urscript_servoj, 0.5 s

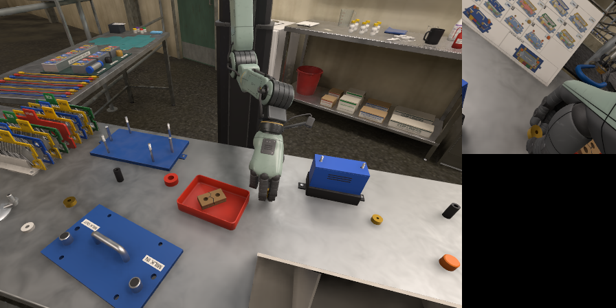R joints -25 10 91 -18 -68 30, 613 206 33, 0 0 -100, 100 -5 0, 17, tips 20 35 149, 31 73 150, 8 69 151, -13 48 73. Torso joints 715. Camera 1079 192 518, -77 -16 -62, -21 98 2
servoj([-0.4376, 0.1785, 1.5807, -0.3058, -1.1858, 0.5159])
rq_move(218)
set_thumb([0.020, 0.035, 0.149])
set_index([0.031, 0.073, 0.150])
set_middle([0.008, 0.069, 0.151])
set_ring([-0.013, 0.048, 0.073])
set_torso([0.715])

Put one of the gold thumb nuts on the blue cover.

servoj([-0.4372, 0.1803, 1.6027, -0.3028, -1.2094, 0.5071])
rq_move(250)
set_thumb([0.020, 0.042, 0.148])
set_index([0.030, 0.069, 0.149])
set_middle([0.008, 0.065, 0.149])
set_ring([-0.013, 0.049, 0.072])
